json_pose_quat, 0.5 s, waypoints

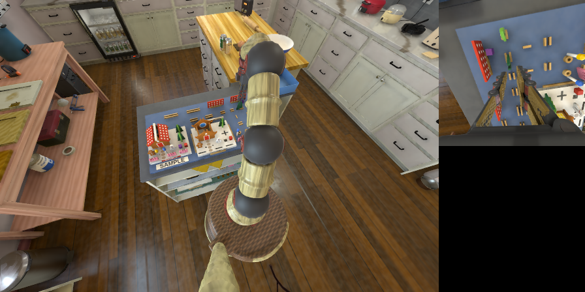R 558 -452 148, -1 1 -100, -88 47 2, 23. Base. Camera 30 144 837, 39 -31 -87, -62 -79 0
{"arm": {"position": [0.558, -0.452, 0.148], "rotation": [0.003, 0.516, -0.856, -0.007], "gripper": 0.023}, "base": [0.000, 0.000, 0.000]}

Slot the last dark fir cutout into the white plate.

{"arm": {"position": [0.560, -0.462, 0.125], "rotation": [0.001, 0.573, -0.819, -0.002]}}
